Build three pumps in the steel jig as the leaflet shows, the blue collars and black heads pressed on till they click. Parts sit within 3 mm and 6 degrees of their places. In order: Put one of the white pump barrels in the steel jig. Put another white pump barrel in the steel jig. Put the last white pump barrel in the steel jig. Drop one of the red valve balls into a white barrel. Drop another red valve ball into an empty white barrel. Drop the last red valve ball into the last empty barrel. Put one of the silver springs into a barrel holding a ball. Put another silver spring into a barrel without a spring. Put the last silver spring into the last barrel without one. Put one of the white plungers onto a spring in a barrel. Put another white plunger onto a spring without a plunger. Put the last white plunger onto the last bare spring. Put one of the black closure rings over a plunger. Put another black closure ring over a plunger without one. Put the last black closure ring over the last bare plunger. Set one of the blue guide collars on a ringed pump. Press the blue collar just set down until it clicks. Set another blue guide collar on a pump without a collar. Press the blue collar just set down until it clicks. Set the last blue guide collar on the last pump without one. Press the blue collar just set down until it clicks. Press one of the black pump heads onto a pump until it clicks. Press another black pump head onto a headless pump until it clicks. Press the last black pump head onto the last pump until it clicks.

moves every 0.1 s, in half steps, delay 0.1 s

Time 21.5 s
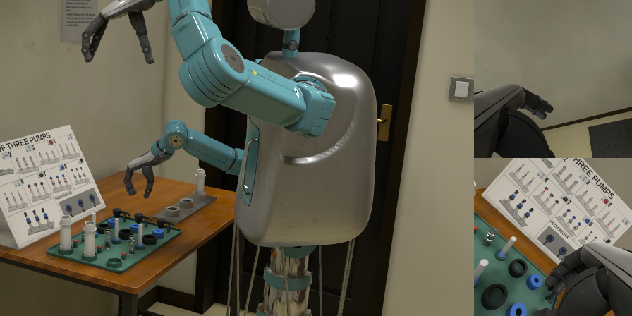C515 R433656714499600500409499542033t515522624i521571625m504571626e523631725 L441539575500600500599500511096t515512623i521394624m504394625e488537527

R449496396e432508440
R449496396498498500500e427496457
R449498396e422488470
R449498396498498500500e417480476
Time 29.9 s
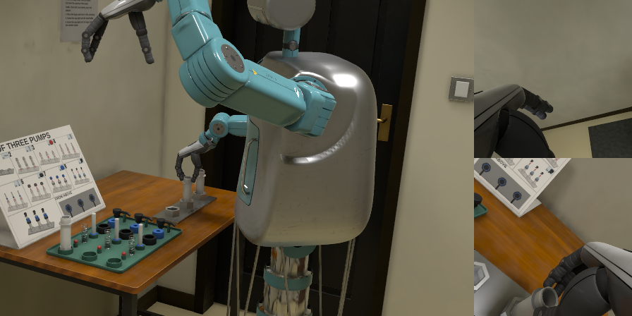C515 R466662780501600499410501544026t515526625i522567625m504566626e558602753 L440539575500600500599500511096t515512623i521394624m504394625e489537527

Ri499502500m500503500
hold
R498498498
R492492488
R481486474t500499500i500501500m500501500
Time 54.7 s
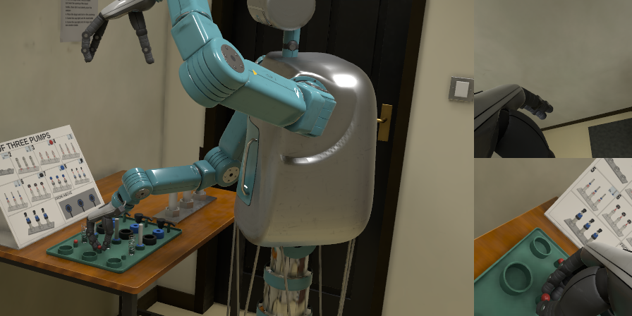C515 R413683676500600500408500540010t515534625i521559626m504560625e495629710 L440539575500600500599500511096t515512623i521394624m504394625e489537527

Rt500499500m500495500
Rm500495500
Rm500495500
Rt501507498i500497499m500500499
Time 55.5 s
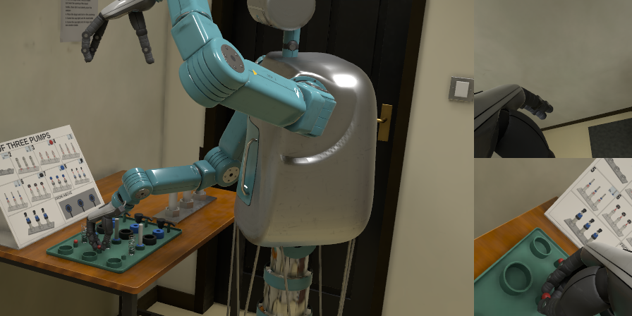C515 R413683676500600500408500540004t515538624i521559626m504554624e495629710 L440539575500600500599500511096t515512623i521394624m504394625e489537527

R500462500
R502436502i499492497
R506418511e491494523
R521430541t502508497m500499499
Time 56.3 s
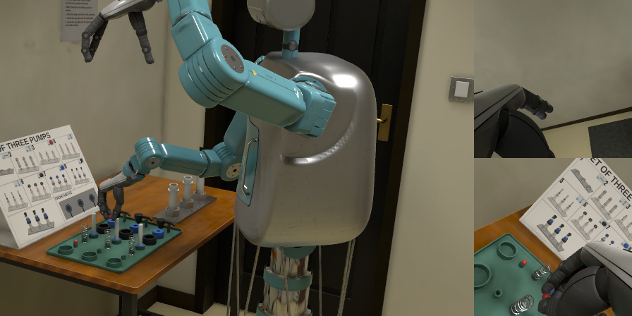C515 R420664689500600500408500540003t514538624i521558625m504553624e500628724 L440539575500600500599500511096t515512623i521394624m504394625e488537527

R548488597e558470587
R548488597
R548488597
R550488597
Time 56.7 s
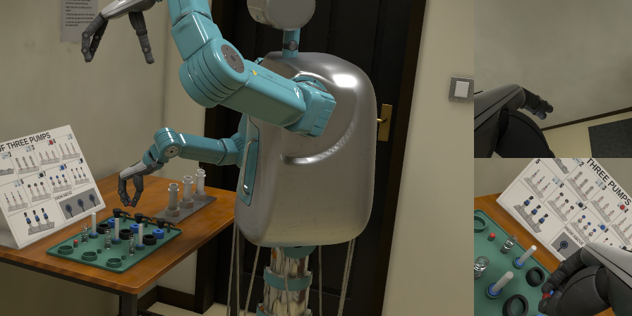C515 R429661707500600500408500540002t514538624i521558625m504553624e514622742 L440539575500600500599500511096t515512623i521394624m504394625e489537527

R548488597
R548488597
R549488595
R549486595
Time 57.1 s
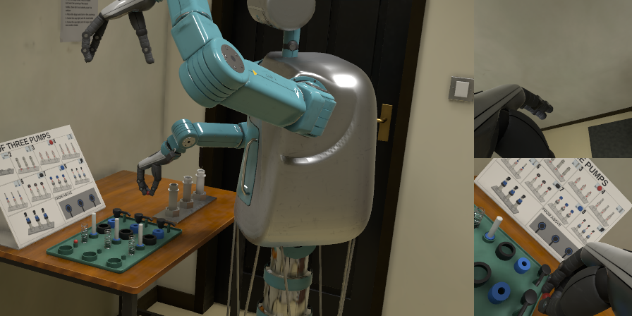C515 R440659728500600500408500540002t514538624i521558625m504553624e528610757 L440539575500600500599500511096t515512623i521394624m504394625e489537527

R549486595
R548488597
R550488599e565444511
R550488599502500500500e564460496
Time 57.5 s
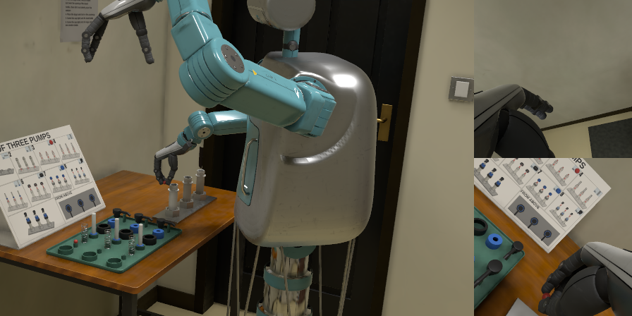C515 R452655751500600499408500540002t514538624i521558625m504553624e544596764 L440539575500600500599500511096t515512623i521394624m504394625e489537527

R548492597e561490477
R547498593e551514467
R543506582e538528465
R531516559e520530471
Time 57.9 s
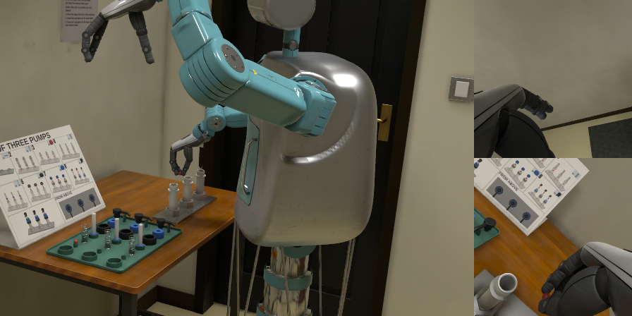C515 R462654772499600500408500540002t514538624i521558625m504553624e556592760 L441539575500600500599500511096t515512623i521394624m504394625e489537527

R516520534t504510497e505520485
R508514514e501508494
R503506505
R500502500
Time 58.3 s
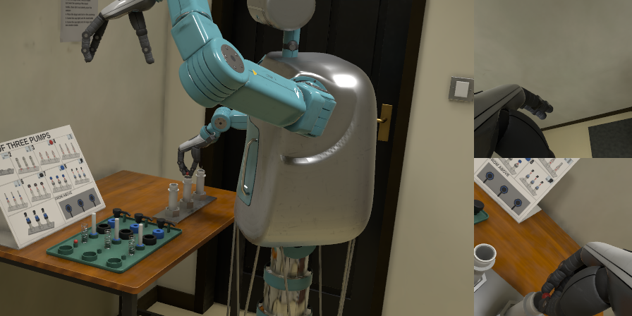C515 R467657780500600500408500540002t515538624i521559625m504553624e559596757 L440539575500600500599500511096t515512623i521394624m504394625e489537527

hold
hold
Rt502507498i500492497
Rt501502499i500497499
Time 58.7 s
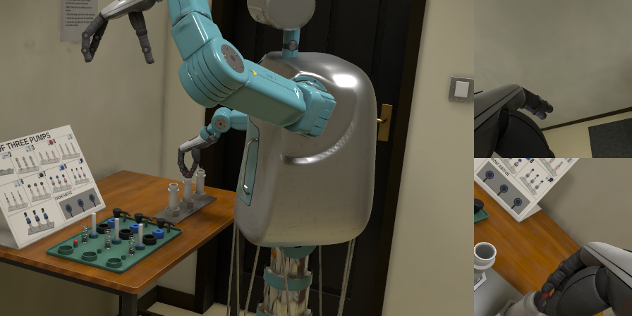C515 R467657781500600500408500540003t515538624i521559626m504553624e559596756 L440539575500600500599500511096t515512623i521394624m504394625e489537527

Rt500499500i500501500m500501500
Rt500499500i499502500m500502500
Rt500499500i500502500m500503500
Rt500498500i500502500m500503500
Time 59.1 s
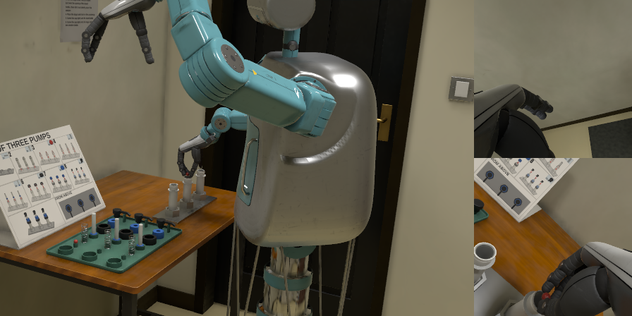C515 R467657781500600500408500540006t515536624i521561626m504554624e559596756 L440539575500600500599500511096t515512623i521394624m504394625e489537527

Rt500495500i500504500m500506501
Ri500503500m500506501
Ri500500499m500505501
Ri500499500
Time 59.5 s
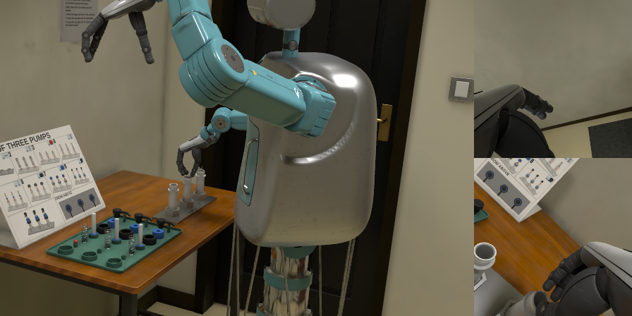C515 R467657781500600500408500540015t515532624i521564626m504560624e559596756 L440539575500600500599500511096t515512623i521394624m504394625e489537527

R498498498i500499500
R494488491
R485478481t500498500i500501500m500503500
R469480459
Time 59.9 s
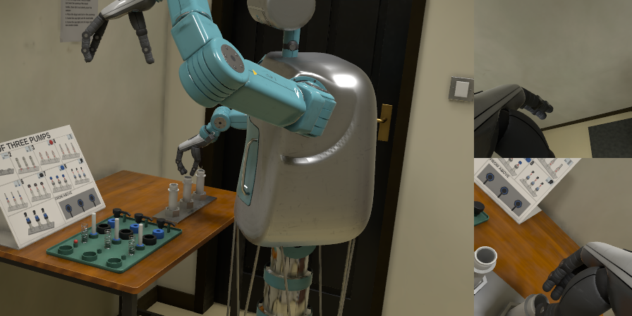C515 R466655779500600500408500540016t515531624i521563625m504562625e559596757 L441539575500600500599500511096t515512623i521394624m504394625e489537527

R453488436
R442496421
R437504416
R437510414
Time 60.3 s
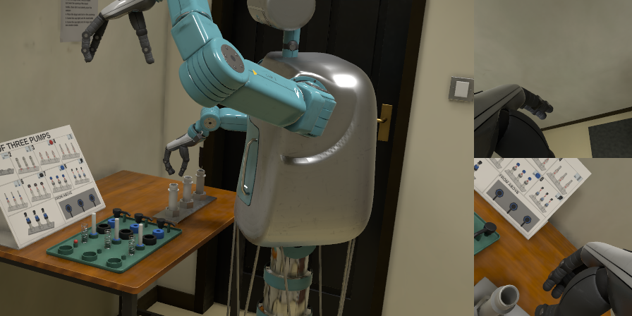C515 R455653765500600500408500540020t514529624i521564625m504564625e552601757 L440539575500600500599500511096t515512623i521394624m504394625e488537527

R437510414
R437512414
R437512414
R437512416
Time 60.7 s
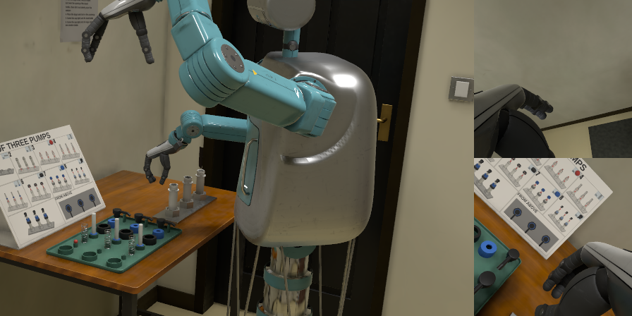C515 R442656747500600501408500540020t515529624i521564625m504564625e538610755 L440539575500600500599500511096t515512623i521394624m504394625e488537527

R437512416
R437512414
R437514414
R437514414
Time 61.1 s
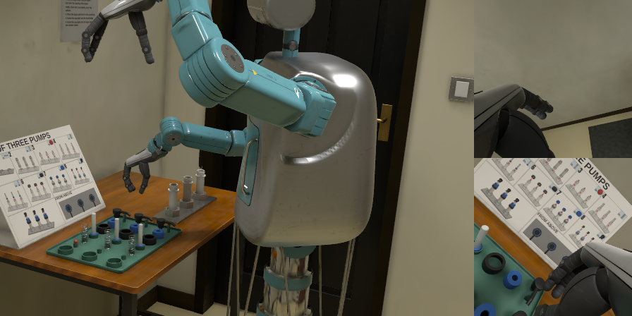C515 R430658731500600500408500540020t515529624i521564625m504564625e521619747 L440539575500600500599500511096t515512623i521394624m504394625e488537527

R437512414
R437512414
R437512414
R437512414
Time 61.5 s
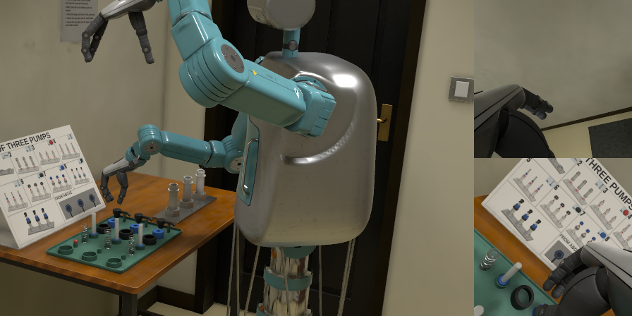C515 R416661713500600500408500540020t515529624i521564625m504564625e505625733 L440539575500600500599500511096t515512623i521394624m504394625e488537527

R437512414
R437518416
R440526421
R453544436
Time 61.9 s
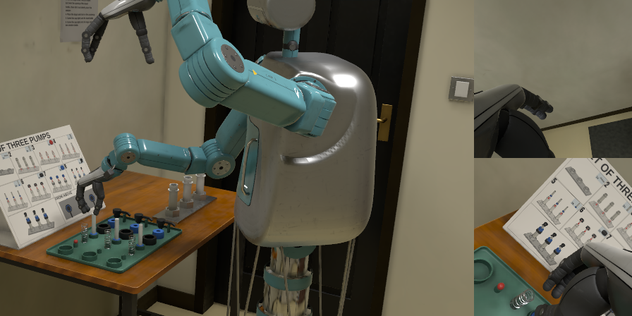C515 R402664694500600500408500540020t515529624i521564625m504564625e490626717 L440539575500600500599500511096t515512623i521394624m504394625e488537527

R468560453e466486465
R484558477498500500500e477486491
R493542495e489494502
R500524502
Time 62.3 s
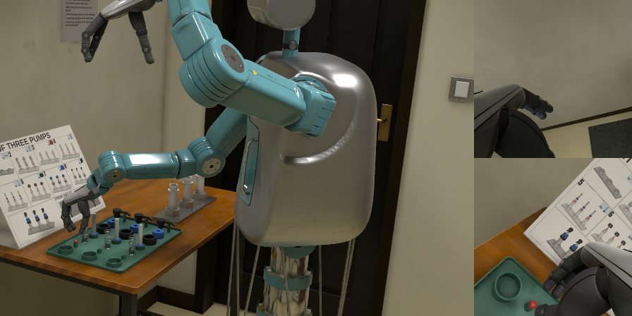C515 R395676684501600500408500540020t515529624i521564625m504564625e482623708 L440539575500600500599500511096t515512623i521394624m504394625e489537527

hold
hold
R500500500
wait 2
R500512500
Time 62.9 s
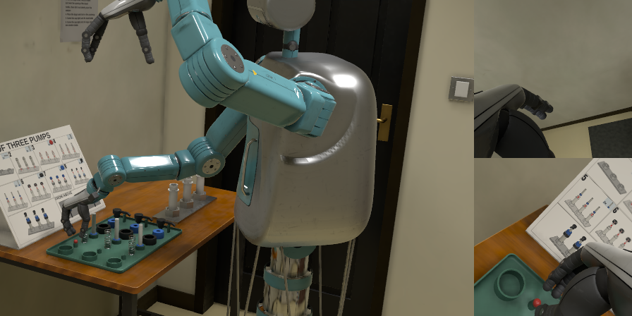C515 R395678684500600500408500540020t515529624i521564625m504564625e482623708 L440539575500600500599500511096t515512623i521394624m504394625e488537527

R500522500
R502526500
R502522500
R500514500
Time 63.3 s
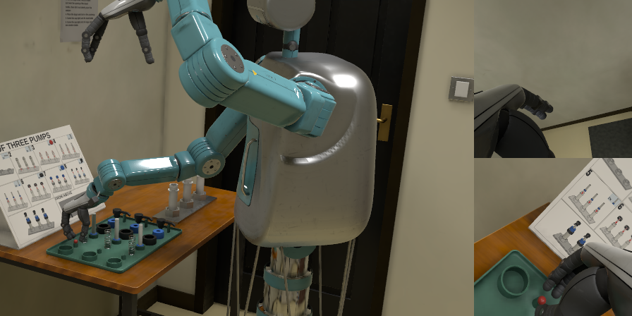C515 R395681684500600500408501540020t515529624i521564625m504564625e482623708 L440539575500600500599500511096t515512623i521394624m504394625e488537527

hold
hold
Rt501504500i500497500m500498500
Rt501506500i500495500m500496500
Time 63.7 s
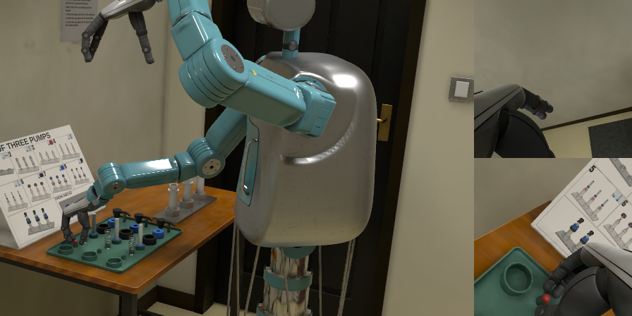C515 R395683684500600500408500540020t515529624i521564625m504564625e482623707 L440539575500600500599500511096t515512623i521394624m504394625e488537527

Ri500495500
Rt500505500i500495500m500496500
Rt500504500i500495500m500496500
Ri500498500m500496501
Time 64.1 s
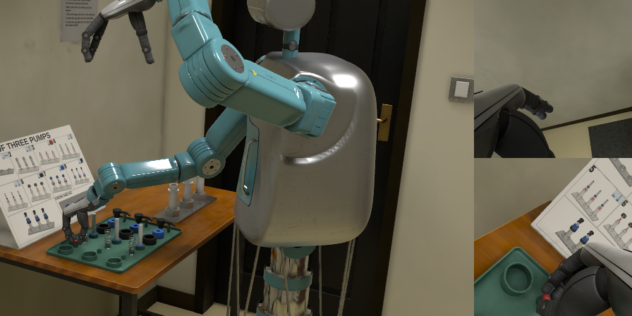C515 R395683684500600500408500540009t515535625i521558626m504560625e482623707 L440539575500600500599500511096t515512623i521394624m504394625e488537527

Rt500499499i500500499m500496500
Rm500495500
Rt500499500m500495500
Rm500497500
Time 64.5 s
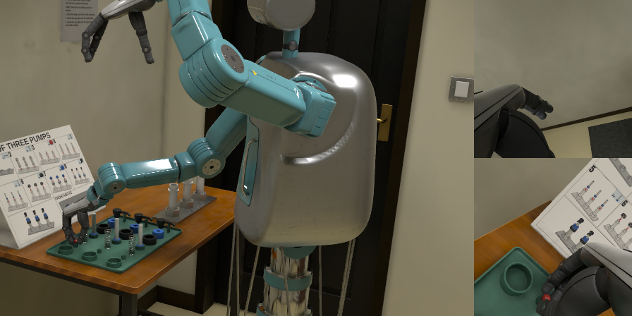C515 R395683684500600500408500540007t515535624i521558625m504555625e482623707 L440539575500600500599500511096t515512623i521394624m504394625e488537527

Rt500504499i500497499m500500499
Rt501508498i499495499m500500499
R500498500t500506498i500496499
R500482500t501506498m500499499
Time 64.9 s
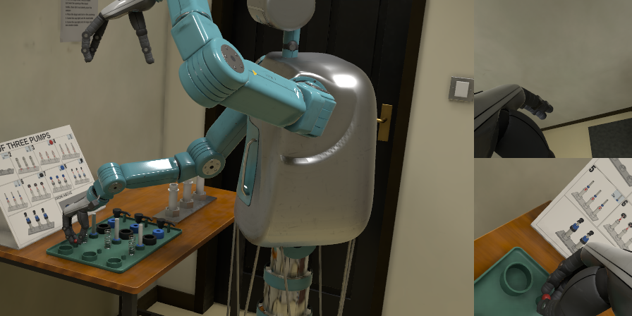C515 R395683684500600500408500540004t515536624i521558625m504554625e482623707 L440539575500600500599500511096t515512623i521394624m504394625e488537527

R500462500i500496498
R502434502i499495498m500498499
R508418512
R530430536t501506499i499494499
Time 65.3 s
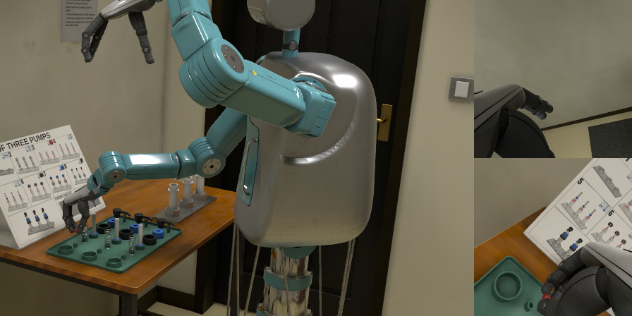C515 R395673684500600500408500540004t515537624i521558625m504553624e482623709 L440539575500600500599500511096t515512623i521394624m504394625e488537527

R553454563t501507498i500494498e543508570
R566474578t501509498i500493498e557508583
R569484585t501509497
R571490585m500498499
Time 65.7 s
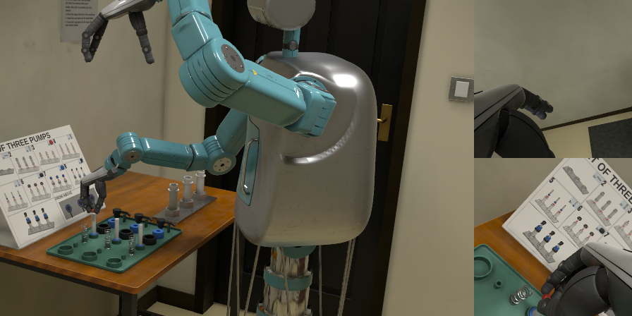C515 R406663697500600500408500540003t515537624i522557625m504553624e491624722 L441539575500600500599500511096t515512623i521394624m504394625e489537527

R571490585t501509497i499492497
R571490585
R571488585
R571488585
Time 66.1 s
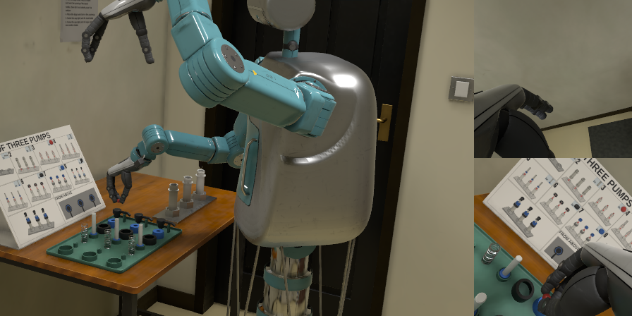C515 R422661716500600499408500539002t515537624i521557625m504552624e506623739 L441539575500600500599500511096t515512623i521394624m504394625e489537527

R571488585e578452572
R569488583e578442568
R569488583502500500500
R569488583
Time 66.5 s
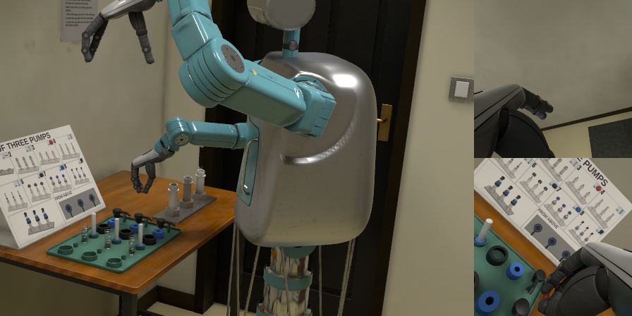C515 R437658734500600499408500539002t515537624i521557625m504552624e524613754 L440539575500600500599500511096t515512623i521394624m504394625e489537527

R569490583
R566494580
R561496573
R546502556
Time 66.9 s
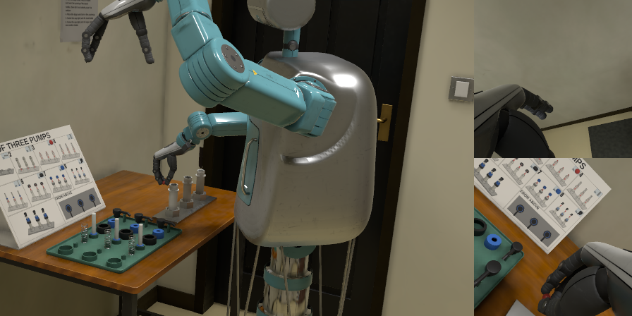C515 R451656751499600500408500539002t515537624i521557625m504552624e542600761 L441539575500600500599500511096t515512623i521394624m504394625e489537527

R530508534
R513508517i499491497m501499500
Rt502505499i499493498m500500501
hold
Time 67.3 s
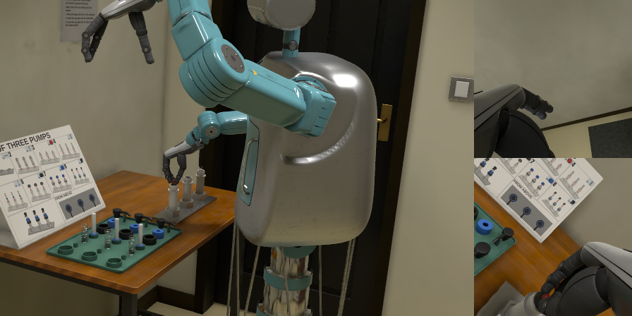C515 R457657758500600500408500539002t515537624i521557625m504552624e550596761 L440539575500600500599500511096t515512623i521394624m504394625e489537527

hold
hold
Rt501505498i500495498
Rt500502499i500498499
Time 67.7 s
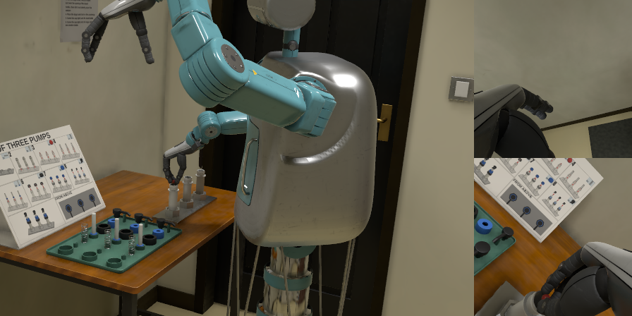C515 R457657758500600500408500540003t515536624i521557625m504552625e550596761 L440539575500600500599500511096t515512623i521394624m504394625e489537527

Rt500499500i500501500
Rt500499500i500501500m500502500
Rt500498500i500502500m500503500
Rt500497500i500502500m500504500
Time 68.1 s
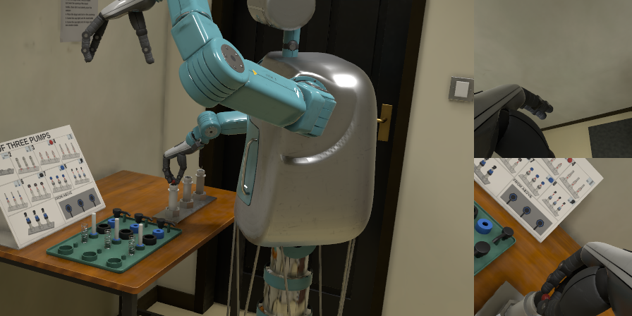C515 R457657757500600500408500540006t515535624i521559626m504553625e550596761 L440539575500600500599500511096t515512623i521394624m504394625e489537527

Rt500495500i500505500m500507500
Rt500497500i500503500m500507500
hold
hold
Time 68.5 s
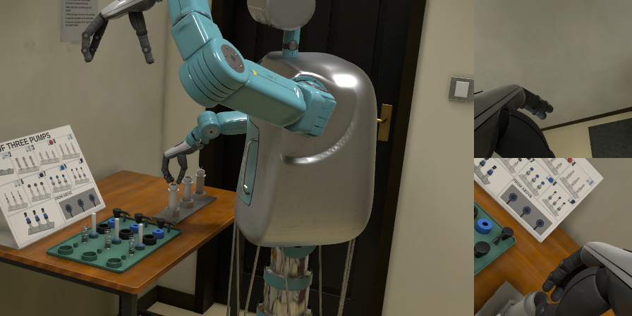C515 R457657757500600500408500540016t515531624i521563625m504560625e550596761 L440539575500600500599500511096t515512623i521394624m504394625e489537527

R500500498m500501500
R497494485
R492490468t500497500i500503500m500504500
R483494442t500495500i500505500m500506500
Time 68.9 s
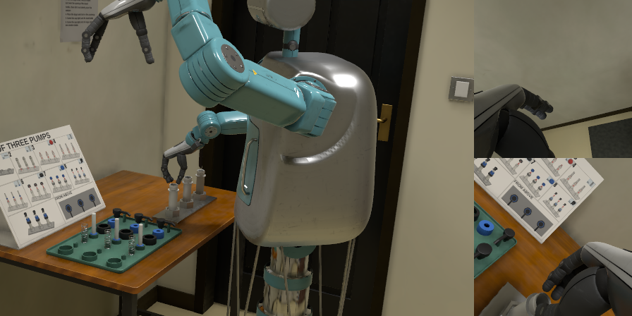C515 R456656755500600500408500540016t515531624i521563625m504562625e550597761 L441539575500600500599500511096t515512623i521394624m504394625e489537527

R477502418
R474506403e450546486
R473510397
R473512397
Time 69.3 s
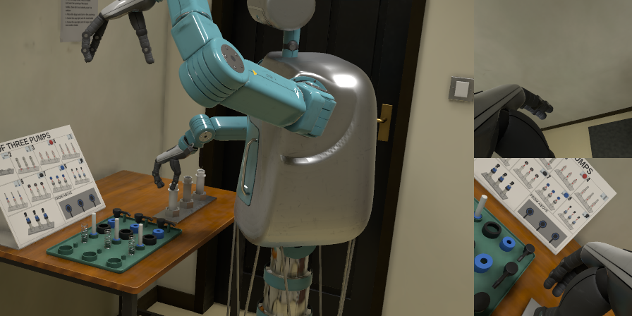C515 R451657738500600501408500540026t515526624i521567625m504568625e543604759 L440539575500600500599500511096t515512623i521394624m504394625e488537527

R473512397
R473512397498500500500
R471514397
R472514395
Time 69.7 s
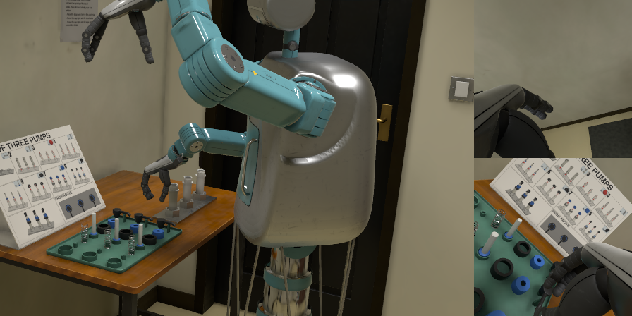C515 R445660715500600500408500540026t515526624i521567625m504568625e530618748 L441539575500600500599500511096t515512623i521394624m504394625e488537527

R474514395
R473514397
R473518399e452530421
R476524406e457522426
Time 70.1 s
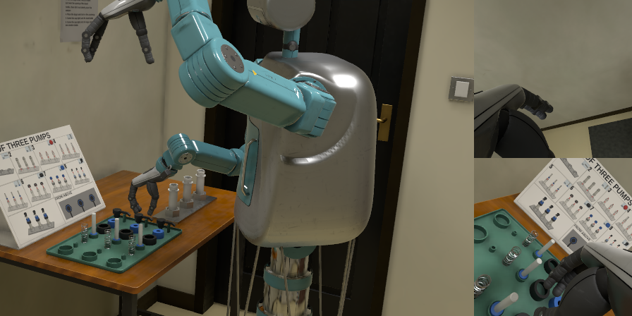C515 R439663693500600500408500540026t515526624i521567625m504568625e519629731 L441539575500600500599500511096t515512623i521394624m504394625e488537527

R480528417e468516435
R485528442
R492526468
R496518489
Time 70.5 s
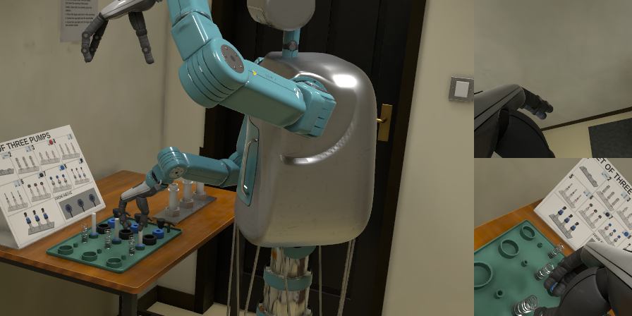C515 R435668678500600500408500540027t515526624i521567625m504568625e512633717 L440539574500600500599500511096t515512623i521394624m504394625e488537527

hold
hold
hold
R502510500
R502520500
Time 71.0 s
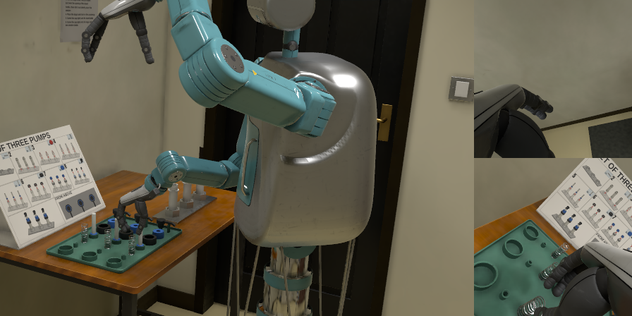C515 R435670677500600500408500540027t515526624i521567625m504568625e512633716 L440539575500600500599500511096t515512623i521394624m504394625e488537527

R500524498
R500522498
R500514500
hold
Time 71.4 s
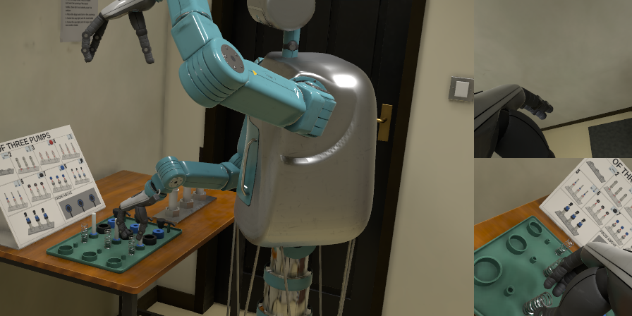C515 R435674677500600500408500540027t515526624i521567625m504568625e513633716 L440539575500600500599500511096t515512623i521394624m504394625e488537527

hold
Rt500503500i500497500m500498500
Rt500505500i500495500m500496500
Ri500495500m500496500
Rt500504500i500494500m500496500
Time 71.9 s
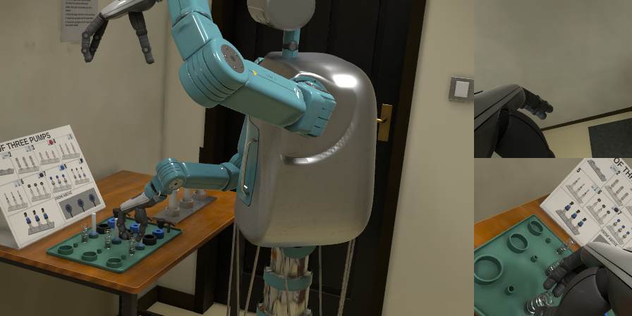C515 R435675677500600500408500540022t515528624i521565626m504566625e513633716 L440539575500600500599500511096t515512623i521394624m504394625e488537527

Rt500504500i500494500m500496500
Ri500494500m500496500
Rt500499500i500499499m500495500
Rm500495500
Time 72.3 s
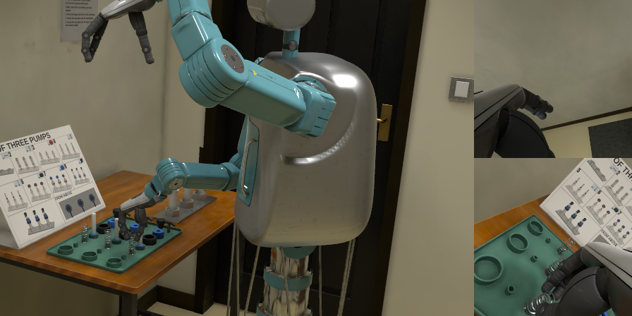C515 R435675677500600500408500540014t515532625i522560626m504561625e513633716 L440539575500600500599500511096t515512623i521394624m504394625e488537527

Rm500495500
Rt501505499i499496500m500501500
Rt501510498i499494499m501501499
Rt501509498
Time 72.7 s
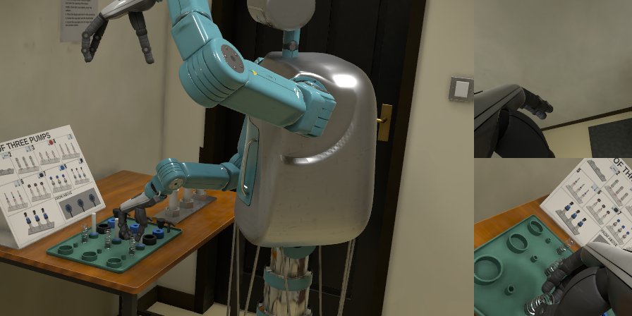C515 R435675677500600500408500540013t515530625i521559625m504558626e513633716 L440539575500600500599500511096t515512623i521394624m504394625e488537527

R500496500m500498499
R500482500i500494498
R500460500
R502432502
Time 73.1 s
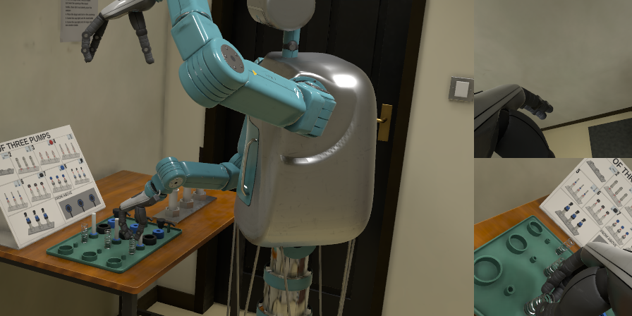C515 R435674677500600500408500540012t515532624i521559626m504559625e513633716 L440539575500600500599500511096t515512623i521394624m504394625e488537527

R504412511
R513414537t500508498e487490526
R522428565t500509498i499493498e502486551
R529454589t501510498m501497499e527482570
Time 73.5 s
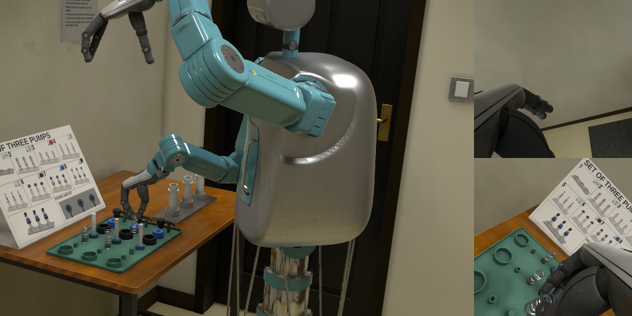C515 R437657680500600500408500540011t515532624i522558626m504559625e511632718 L440539574500600500599500511096t515512623i521394624m504394625e489537527

R533476602t501510497i499492497e547476581
R534488607e560468587
R534490609
R534490609
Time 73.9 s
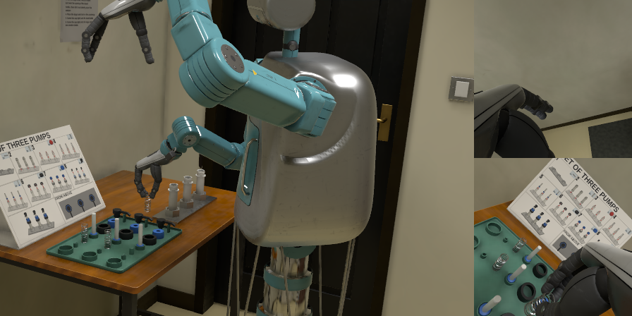C515 R443650701500600500408500540011t514532624i521558625m504559625e520627735 L440539575500600500599500511096t515512623i521394624m504394625e489537527

R534490607
R536490607
R534488607
R534488607
